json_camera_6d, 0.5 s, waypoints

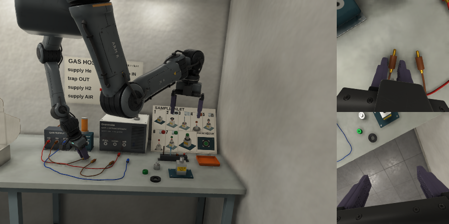R 68 2 964, -10 95 29, 98 15 -16, 94. L -455 237 1317, 18 84 51, 78 19 -59, 23. Base. Camera 1373, 8 -97 -21
{"right": {"position": [0.068, 0.002, 0.964], "rotation": [0.198, -0.271, 0.942, 0.975, 0.153, -0.160], "gripper": 0.094}, "left": {"position": [-0.455, 0.237, 1.317], "rotation": [0.593, -0.509, 0.624, 0.785, 0.192, -0.590], "gripper": 0.023}, "base": [0.000, 0.000, 0.000]}

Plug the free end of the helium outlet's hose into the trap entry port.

{"right": {"position": [0.068, 0.002, 0.964], "rotation": [0.198, -0.272, 0.942, 0.975, 0.154, -0.160], "gripper": 0.094}, "left": {"position": [-0.455, 0.243, 1.319], "rotation": [0.593, -0.509, 0.624, 0.785, 0.193, -0.589], "gripper": 0.000}, "base": [0.000, 0.000, 0.000]}
